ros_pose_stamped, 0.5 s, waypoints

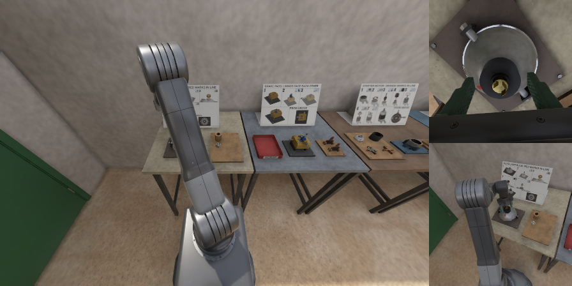R 567 189 962, 0 0 -100, 82 -57 0, 73. Camera -86 0 1537, 71 -1 -71, -1 -100 0
pose: {position: {x: 0.5671, y: 0.1887, z: 0.9617}, orientation: {x: 0.886, y: 0.464, z: 0.001, w: 0.000}}
gripper: {position: 0.0727}

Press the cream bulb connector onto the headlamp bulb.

pose: {position: {x: 0.5666, y: 0.1487, z: 1.0017}, orientation: {x: 0.758, y: 0.652, z: 0.000, w: 0.000}}
gripper: {position: 0.0517}
